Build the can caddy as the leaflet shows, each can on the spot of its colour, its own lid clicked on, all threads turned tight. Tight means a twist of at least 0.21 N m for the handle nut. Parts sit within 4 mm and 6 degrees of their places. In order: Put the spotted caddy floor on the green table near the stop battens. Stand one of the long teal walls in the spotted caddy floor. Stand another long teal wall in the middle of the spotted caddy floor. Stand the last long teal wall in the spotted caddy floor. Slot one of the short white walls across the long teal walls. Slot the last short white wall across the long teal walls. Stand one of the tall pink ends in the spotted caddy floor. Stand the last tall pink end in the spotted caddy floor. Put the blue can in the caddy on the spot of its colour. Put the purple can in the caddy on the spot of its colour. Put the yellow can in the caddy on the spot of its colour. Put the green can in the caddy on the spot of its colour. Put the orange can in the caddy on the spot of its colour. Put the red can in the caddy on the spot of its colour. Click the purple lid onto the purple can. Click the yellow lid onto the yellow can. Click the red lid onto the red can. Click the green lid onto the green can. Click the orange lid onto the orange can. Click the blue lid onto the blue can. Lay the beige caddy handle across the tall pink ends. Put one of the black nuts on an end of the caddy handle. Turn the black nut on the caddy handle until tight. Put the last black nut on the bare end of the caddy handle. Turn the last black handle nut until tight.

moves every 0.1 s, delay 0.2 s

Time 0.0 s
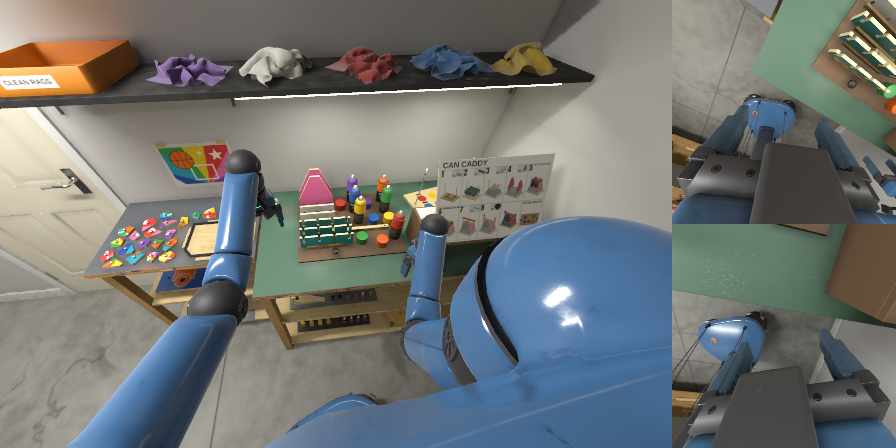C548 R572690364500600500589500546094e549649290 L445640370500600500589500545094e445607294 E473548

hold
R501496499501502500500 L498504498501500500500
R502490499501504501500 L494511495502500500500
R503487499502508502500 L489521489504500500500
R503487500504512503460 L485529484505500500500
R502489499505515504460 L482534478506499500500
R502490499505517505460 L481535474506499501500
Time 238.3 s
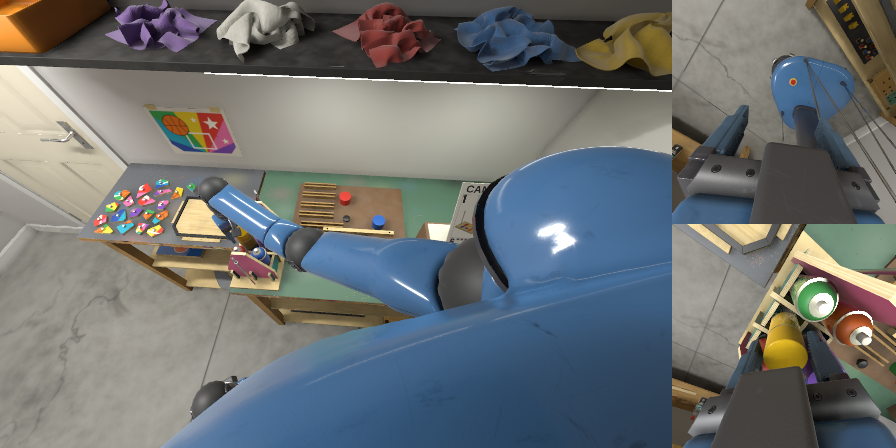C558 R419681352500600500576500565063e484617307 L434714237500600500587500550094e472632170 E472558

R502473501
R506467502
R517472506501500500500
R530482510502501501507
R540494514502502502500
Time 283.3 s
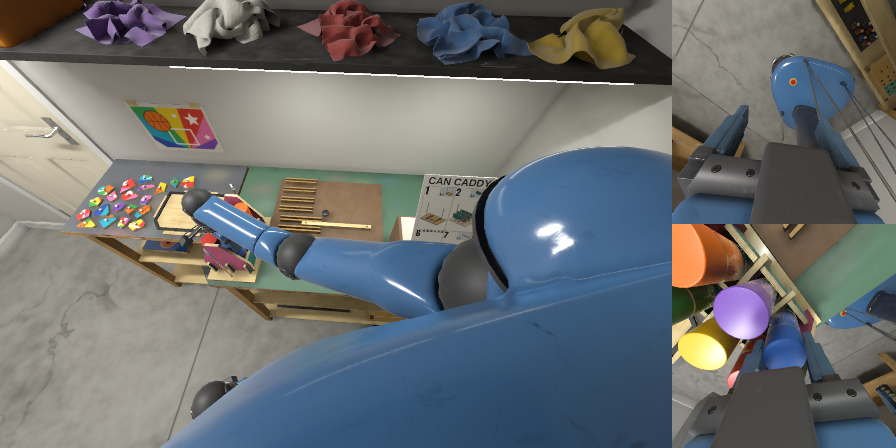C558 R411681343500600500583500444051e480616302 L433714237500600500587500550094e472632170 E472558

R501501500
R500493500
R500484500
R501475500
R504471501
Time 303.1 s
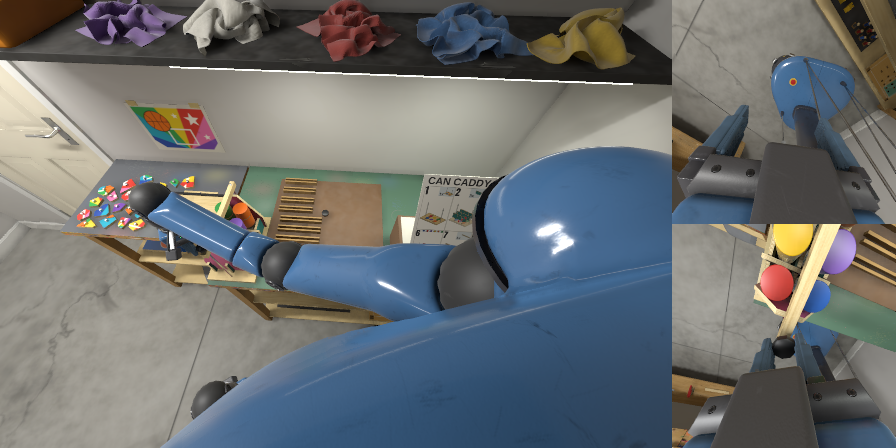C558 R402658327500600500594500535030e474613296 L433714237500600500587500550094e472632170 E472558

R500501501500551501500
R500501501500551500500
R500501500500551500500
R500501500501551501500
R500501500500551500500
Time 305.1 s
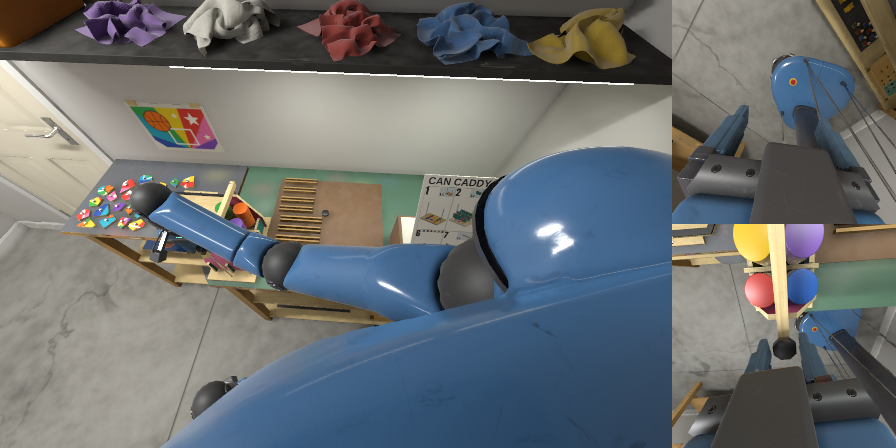C558 R402658327500600500599500515040e474614296 L433714237500600500587500550094e472632170 E472558

R500500500499446500500
R500500500499447500500
R500499500500447500500
R500499499500446500500
R501500499500446500500
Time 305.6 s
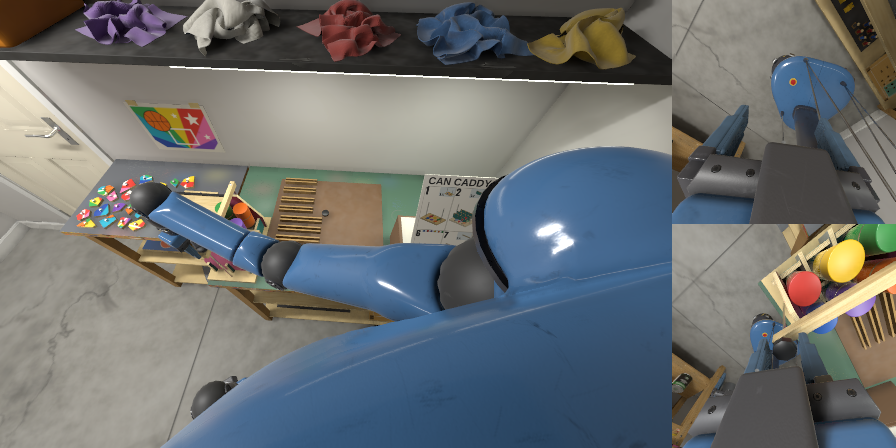C558 R402658327500600500537500593040e474613296 L434714237500600500587500550094e472632170 E472558

R500500500500446500500
R500500500500446500500
R500500500500447500500
R500500500500447500500
R500499500500446500500
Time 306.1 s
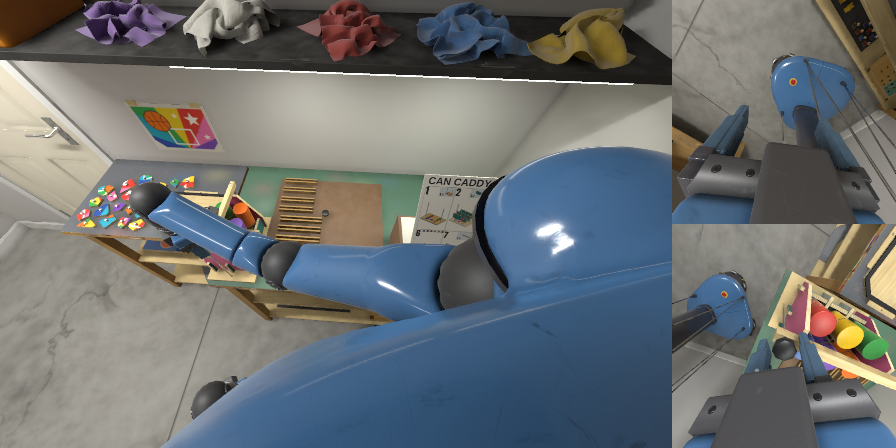C558 R402658327500600500439500579040e474613296 L434714237500600500587500550094e472632170 E472558

R500499500500446500500
R500500500500446500500
R501500500500446500500
R501500500500446500486
R500500500500447500500
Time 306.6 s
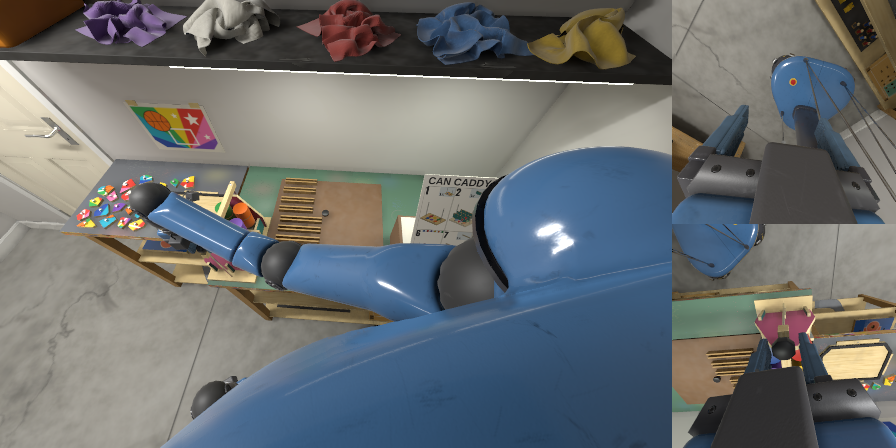C558 R402658327500600500401500487040e474613296 L433714237500600500587500550094e472632170 E472558

R500500500500450500500
R500499500500469500500
hold
hold
R500500500500500500500
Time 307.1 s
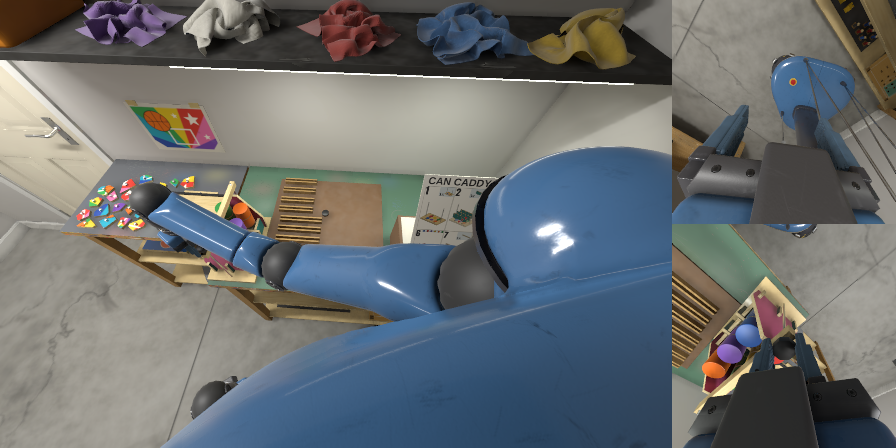C558 R402658327500600500439500420031e474613296 L433714237500600500587500550094e472632170 E472558

R500500500500500500494
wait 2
R500500500500523500500
R500500500500546500500
R500499500500553500500
R500499500500554500500
R500499500500554500500
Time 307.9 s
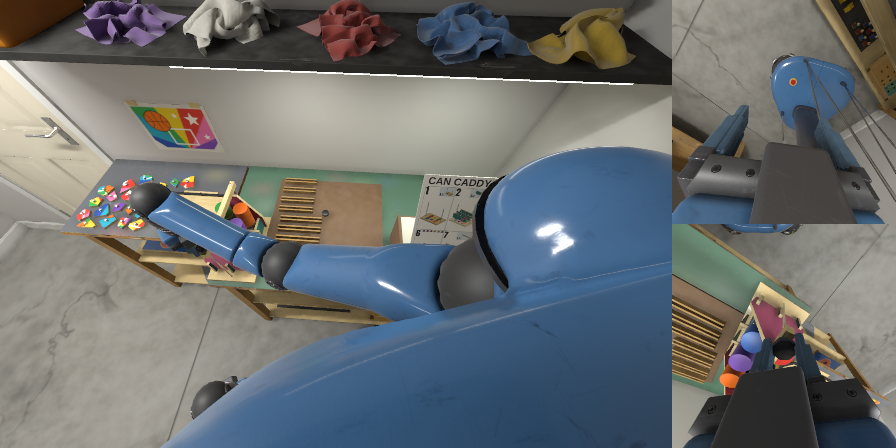C558 R402658327500600500411500455031e474613296 L433714237500600500587500550094e472632170 E472558

R500499500500553501500
R500499500500554500500
R500499500500554500500
R500499500501554500500
R500499500500554500500
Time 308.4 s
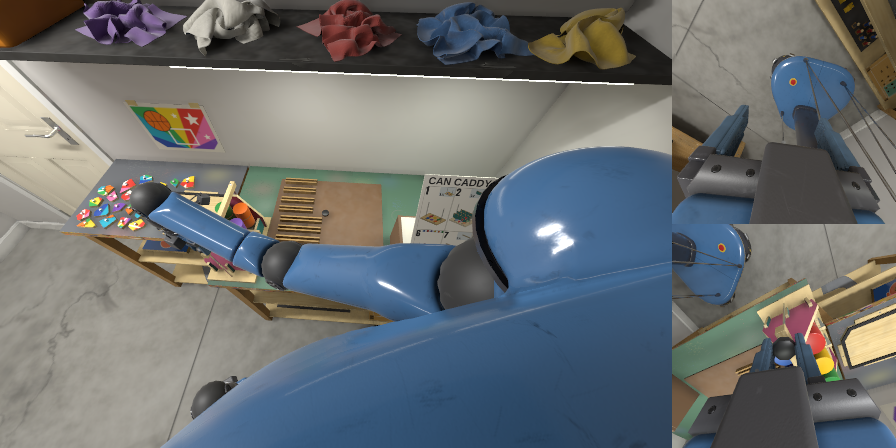C558 R402658327500600500411500545031e474613296 L434714237500600500587500550094e472632170 E472558

R500499500500554500500
R500499500501554500500
R500499500501554500500
R500499500500554500500
R500499500501553500500
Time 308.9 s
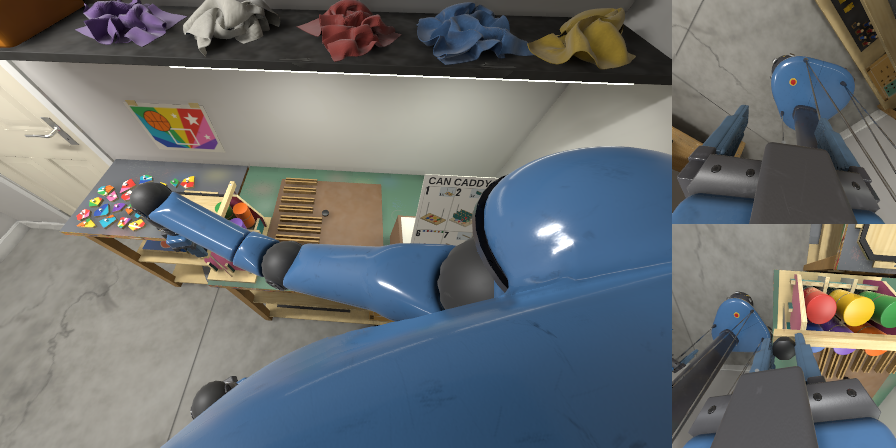C558 R402658327500600500493500600031e474613296 L434714237500600500587500550094e472632170 E472558

R500499500501554500500
R500499500500554500500
R500499500500554500500
R500499500500554500500
R500499500500553500500
